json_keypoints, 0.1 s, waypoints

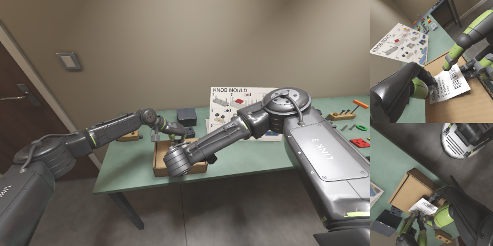R 464 -20 940, 93 1 -36, -36 -1 -93, 32, tips 15 23 124, 24 71 125, 6 71 123, -10 41 65, -22 40 58. L 549 -18 914, 3 -10 -100, -19 98 -10, 0, tips 15 -45 122, 24 -49 125, 5 -48 124, -10 -43 56, -22 -42 51. Base. Head -5 41. Camera 107 -7 1432, 75 -7 -66, -9 -100 0
{"right": {"points": [351.8, -21.9, 983.4, 473.2, -20.1, 964.7, 454.3, -20.4, 915.8], "thumb": [14.7, 23.4, 124.3], "index": [23.9, 70.6, 125.4], "middle": [6.2, 71.2, 123.5], "ring": [-9.8, 40.7, 64.5], "little": [-21.6, 39.8, 58.0]}, "left": {"points": [545.4, -6.2, 1033.4, 546.6, -8.0, 913.0, 550.4, -27.5, 915.0], "thumb": [15.2, -44.6, 122.4], "index": [23.7, -49.3, 124.7], "middle": [5.0, -48.0, 124.0], "ring": [-10.1, -43.1, 56.3], "little": [-22.2, -41.7, 51.4]}, "base": [0.0, 0.0, 0.000], "head": [-0.087, 0.715]}

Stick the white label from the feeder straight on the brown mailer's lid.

{"right": {"points": [341.2, -22.0, 980.8, 463.0, -18.9, 962.6, 442.3, -19.8, 910.4], "thumb": [14.8, 23.5, 124.3], "index": [23.9, 69.9, 125.5], "middle": [5.8, 82.6, 124.7], "ring": [-9.8, 40.7, 65.4], "little": [-21.1, 39.9, 58.8]}, "left": {"points": [545.0, -5.3, 1028.9, 546.3, -6.6, 908.5, 550.1, -26.1, 910.4], "thumb": [17.3, -61.1, 115.3], "index": [20.4, -40.3, 120.4], "middle": [5.2, -40.6, 119.5], "ring": [-10.2, -42.9, 56.7], "little": [-21.9, -41.7, 51.4]}, "base": [-0.1, 0.1, 0.000], "head": [-0.086, 0.716]}
